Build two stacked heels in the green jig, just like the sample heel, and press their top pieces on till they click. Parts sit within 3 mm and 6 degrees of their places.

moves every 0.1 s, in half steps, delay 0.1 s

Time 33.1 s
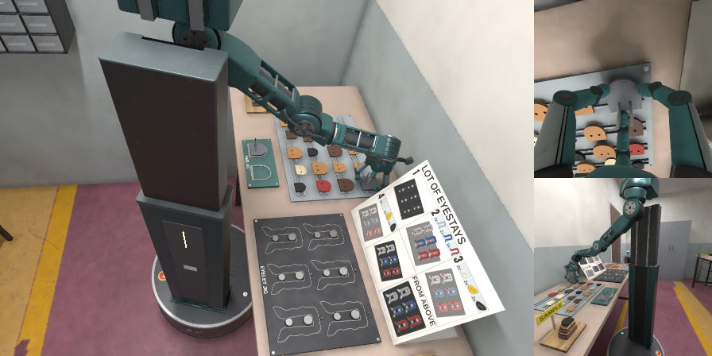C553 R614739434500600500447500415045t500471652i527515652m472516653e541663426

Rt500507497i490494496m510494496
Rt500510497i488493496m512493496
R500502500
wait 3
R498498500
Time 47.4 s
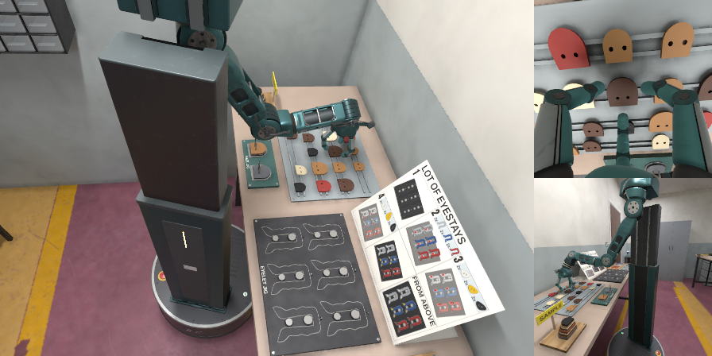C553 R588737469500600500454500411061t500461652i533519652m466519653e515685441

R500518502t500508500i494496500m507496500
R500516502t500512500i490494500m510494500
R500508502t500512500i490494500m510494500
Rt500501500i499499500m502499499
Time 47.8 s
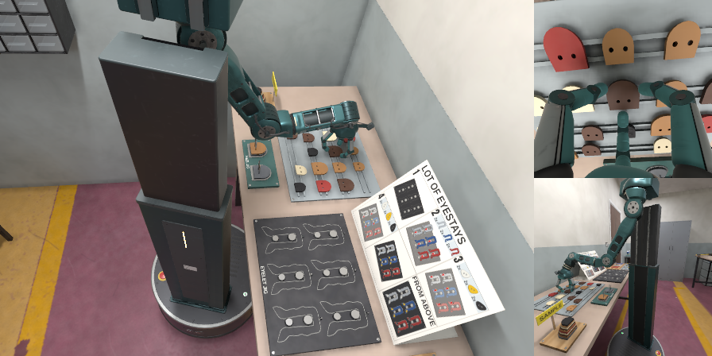C553 R588740470500600500455500411045t500470652i527515652m473516653e515685441

Rt500505498i494497498m508496497
Rt500506498i491495497m510494496
Rt500508498i490494497m511494497
Rt500508498i489494496m511493496
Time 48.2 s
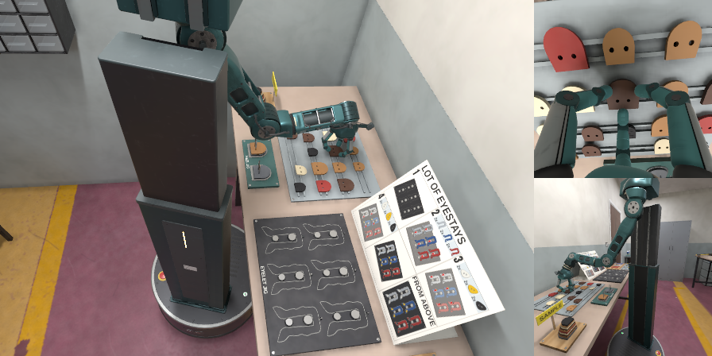C553 R588740470500600500455500411038t500473652i525514652m476514652e515685441

hold
Rt500508497
hold
R498498500
R496492500
R486480498
R472470499
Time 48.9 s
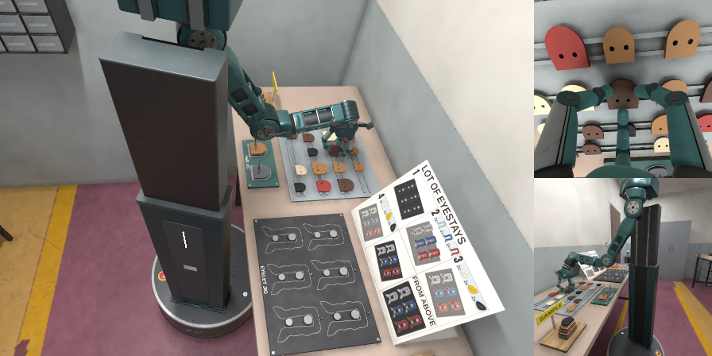C553 R587738470500600500455500411038t500473652i524514652m476514652e514686441

R446462497
R422460497
R404466496
R396472495
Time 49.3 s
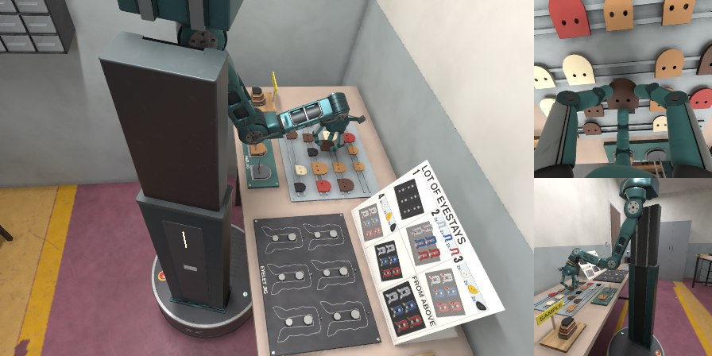C553 R573731469501600500455500411038t500473652i524514652m476514652e502691439

R392478495
R390482495
R390486497
R392488497
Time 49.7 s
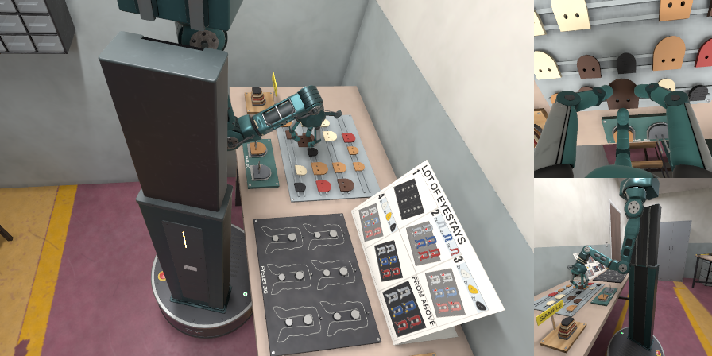C553 R551726468501600500454501411038t500473652i524514652m476514652e484696436

R390492495
R392492495
R394494495
R402496496
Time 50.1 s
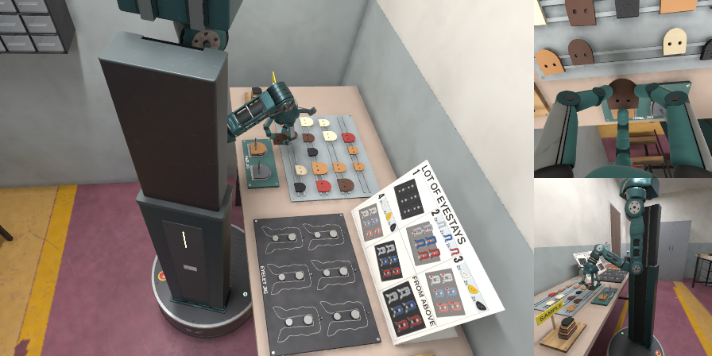C553 R528725466501600500454500411038t500473652i524514652m476514652e464696429

R422498497
R442498497
R466500498
R482500500
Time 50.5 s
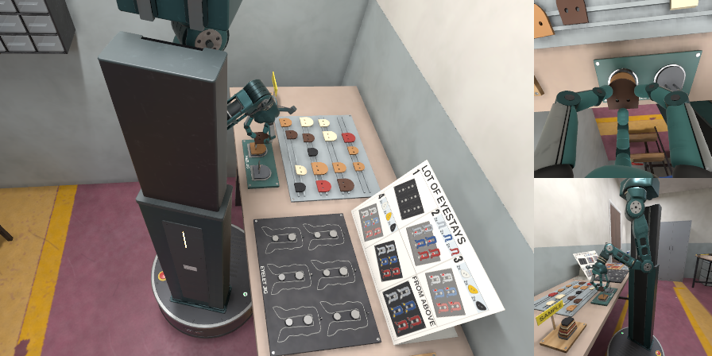C553 R515724465500600500455500411038t500473652i524514652m476514652e453693423

hold
hold
hold
R498504498500496500500
R496506498500494500500
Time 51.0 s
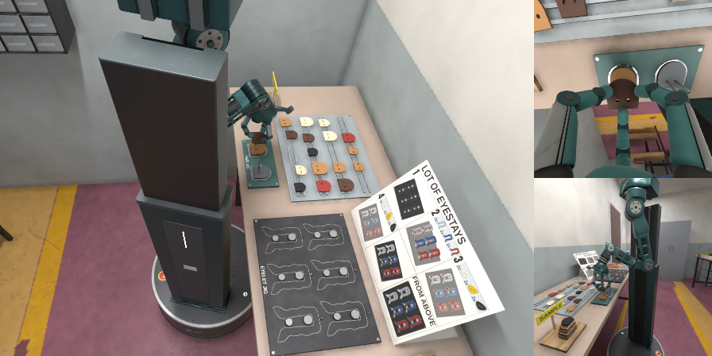C553 R515724465500600500455500411038t500473652i524514652m476514652e452693422

R496506498
R500506500500498500500
R502508500
R502512500
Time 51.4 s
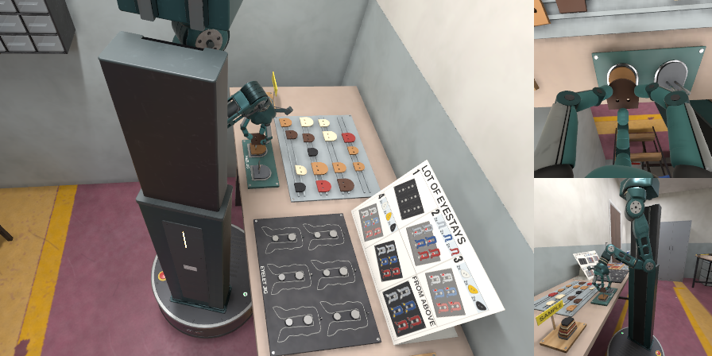C553 R514726465500600500457500410038t500473652i524514652m476514652e452693422

R500514500
R498518500
R498526500
R500534500
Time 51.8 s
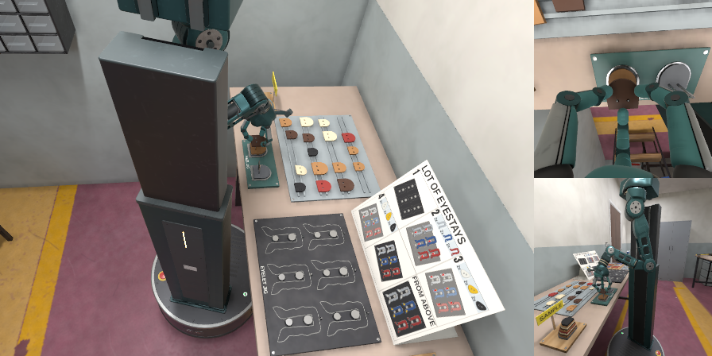C553 R514729465500600500457500410038t500473652i524514652m476514652e450692421

R500534500
R500530500
R500524500
R500514500
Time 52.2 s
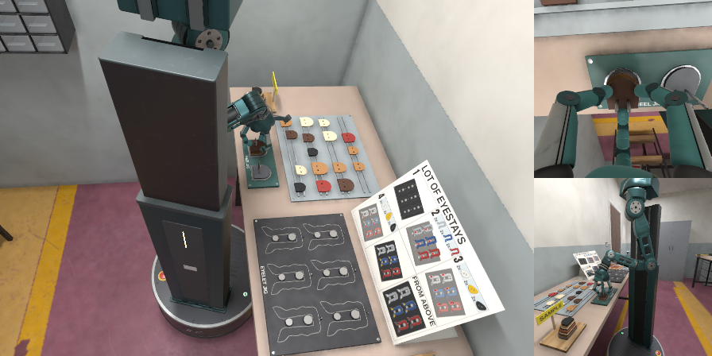C553 R514736465500600500457500410038t500473652i524514652m476514652e448692421

R500506500
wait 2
Rt500506497i490495496m510494496
R500500500t500499499i497498498m503499498
Rt500492500i505503500m494503500
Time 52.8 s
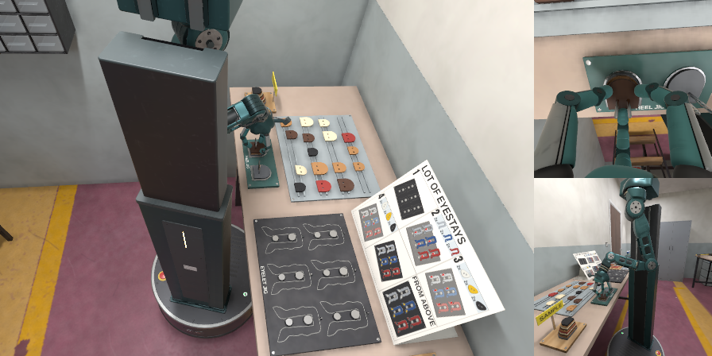C553 R514737465500600500457500410038t500473652i524514652m476514652e448691421

R500498500t500489501i508505500m491505500
R500494500i509505501
R500488500i505503501
R502472502
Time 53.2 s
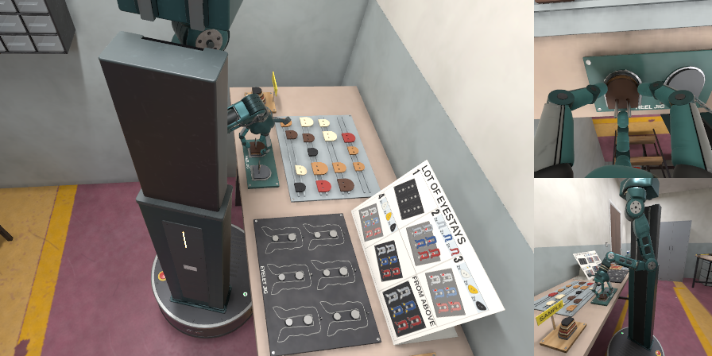C553 R514736465500600500457500410056t500463652i532518652m469518652e448692421

R507456505
R520444517
R535440528
R555450545
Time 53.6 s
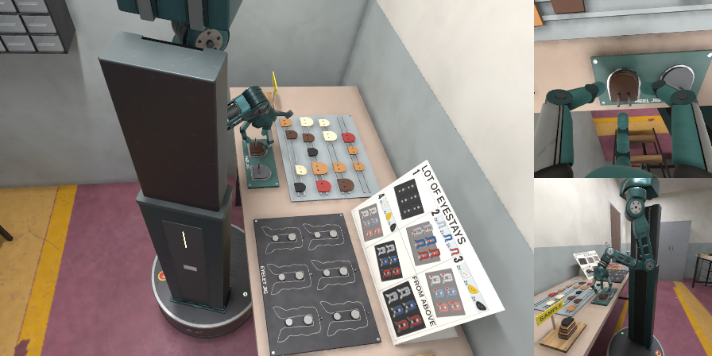C553 R517727467500600500457500410059t500462653i533519653m467519652e457694424

R572466557
R583484566500502502500
R586498571
R586512571500502500500
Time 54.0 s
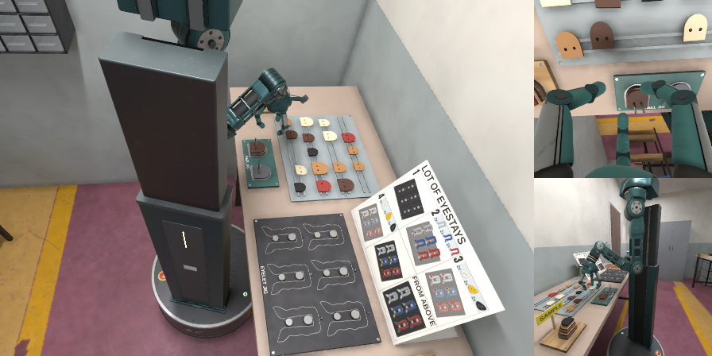C553 R531721479500600500457500410059t500462653i533519653m467519652e478696435

R582522568500502498500
R581530566
R581538564
R577546562
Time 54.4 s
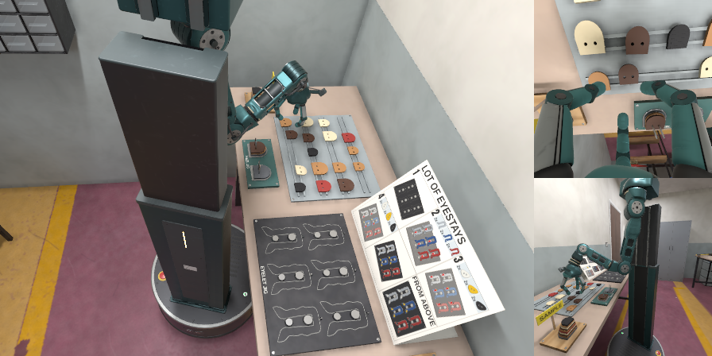C553 R548726494499600499456499410059t500462653i533519653m467519652e492693446

R570550557
R555546543
R539536529
R522524517
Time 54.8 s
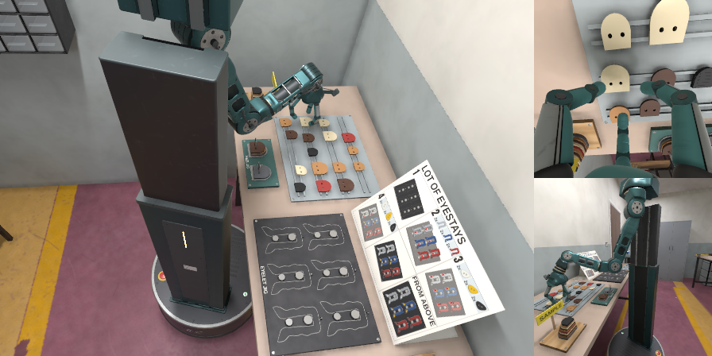C553 R561735505499600499456499410059t500462653i533519653m467519652e501689452

R509514509
hold
R500502500
hold
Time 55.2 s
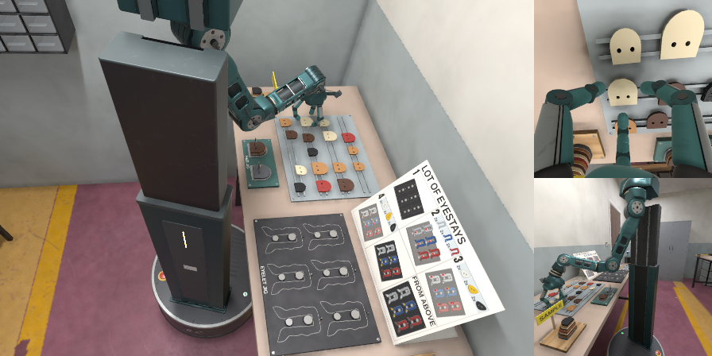C553 R563737506500600500456500410059t500462653i533519653m467519652e502689453

R500500498500502500500
hold
R500500500
R500502500t500503500i497498500m502499500
R500510502t500509500i492495500m507496500
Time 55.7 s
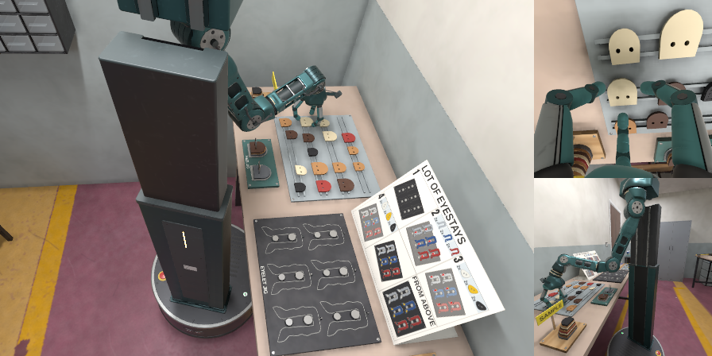C553 R563737506500600500455500411059t500462653i533519653m467519652e502689453

R498518502t500512500i489494500m510494500
R498516502t500512500i490494500m510494501
R500508500t500505500i495497500m505497501
R500504500i497498499m502499499
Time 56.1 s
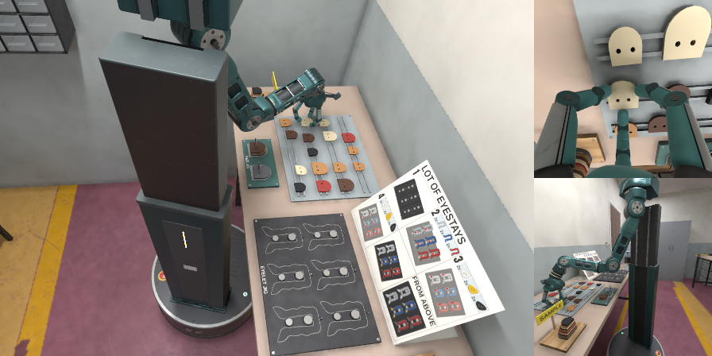C553 R563740507500600500455500411036t500475653i523513653m476514653e502689453

Rt500505498i493496497m506497497
Rt500508497i488493495m510494495
Rt500509496i487492494m512493495
hold
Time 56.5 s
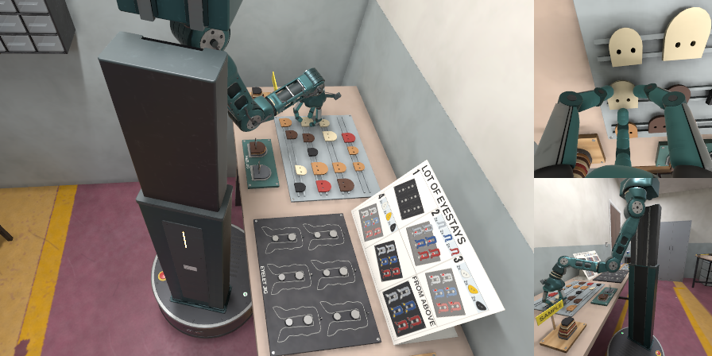C553 R563740507500600500455500411036t500475652i523513653m476514652e502689453

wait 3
R498500500
R496494498
R489480491
R478468481
R456460464
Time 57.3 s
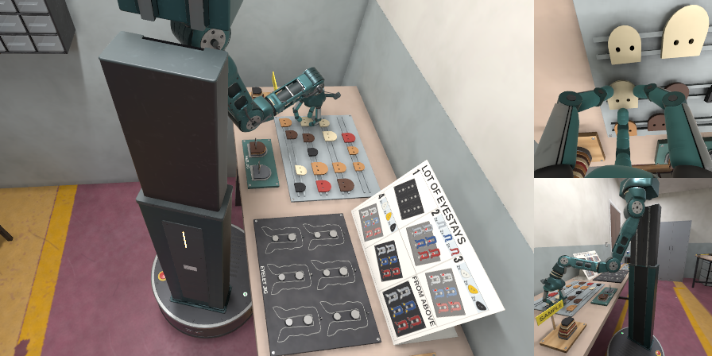C553 R562737505500600500455500411036t500475652i523513653m476514652e500690452

R436460448
R423466438
R417472434
R416478431
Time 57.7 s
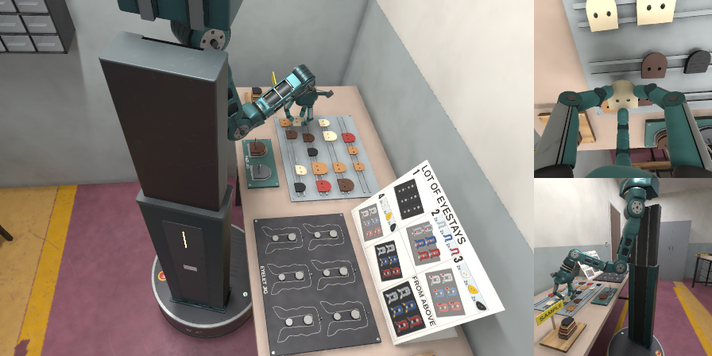C553 R549730494501600500455500411036t500475652i523513653m476514652e487695442

R416482431
R414486431
R414488431
R416490431
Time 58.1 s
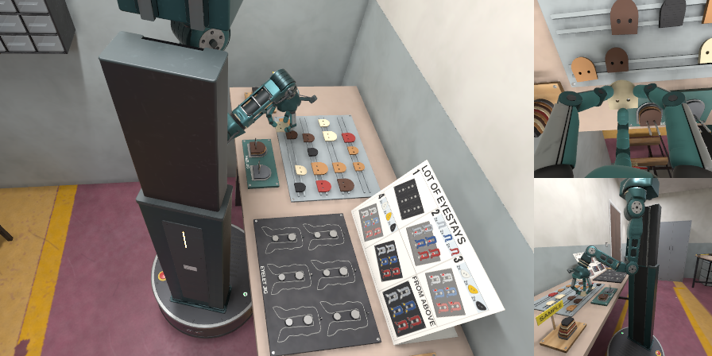C553 R532726480501600500455500411036t500475652i523513653m476514652e470696431

R421492436
R436494448
R454498462
R472500479
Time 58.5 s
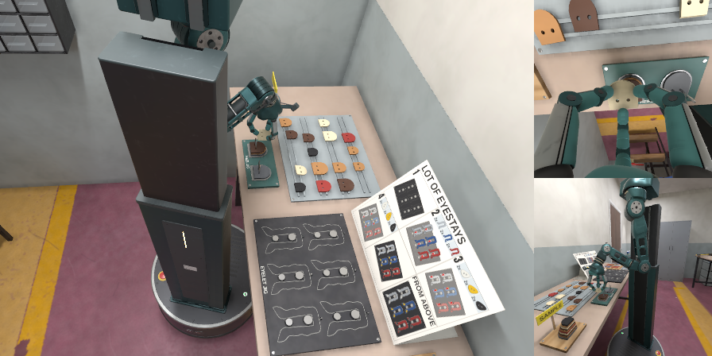C553 R517724468501600500455500411036t500475652i523513653m476514652e455694423

R485500488
hold
hold
hold
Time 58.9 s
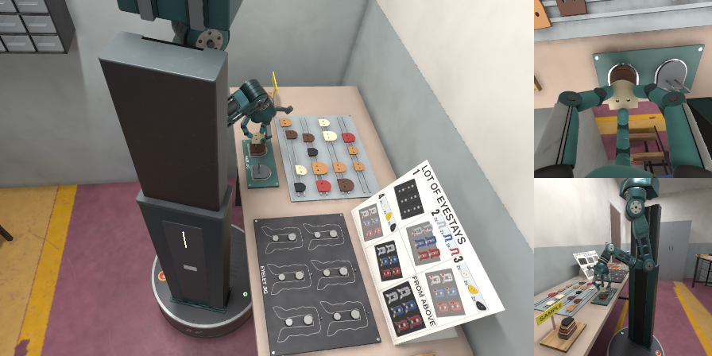C553 R514724465500600500455500411036t500475652i523513653m476514652e452693422

R500504500500502500500
R500508498
R500512498
R500512498
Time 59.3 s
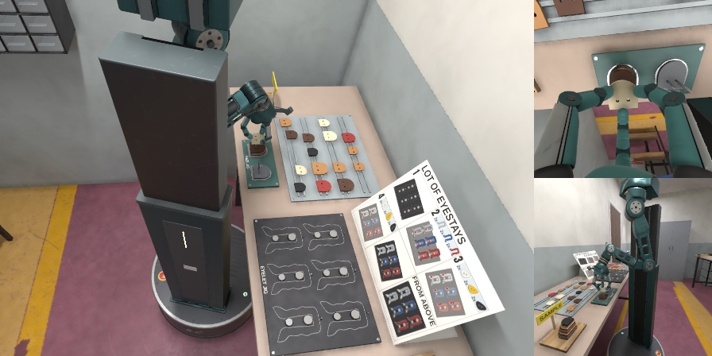C553 R514726465500600500454500411036t500475652i523513653m476514652e451693422

R500514500
R500516500
R500524500
R500530500
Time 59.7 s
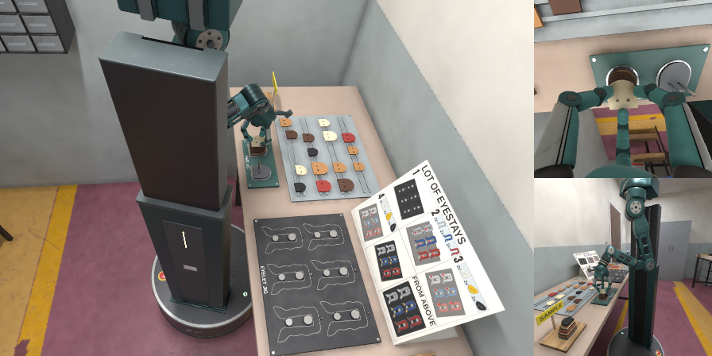C553 R514729465500600500454500411036t500475652i523513653m476514652e450692421

R500530500
R500526500
R500520500
R500514500
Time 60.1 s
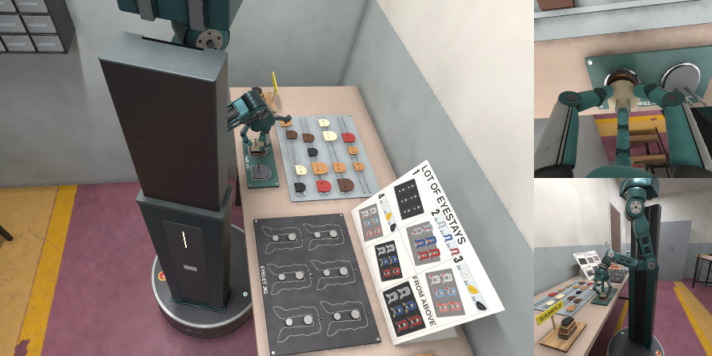C553 R514735465500600500454500411036t500475652i523513653m476514652e449692420

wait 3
R500500500t500504498i492496497m507496497
Rt500495500i502501499m499501499
R500498500t500489500i508505500m493504500
R500494500t500488500i510506500m492505500
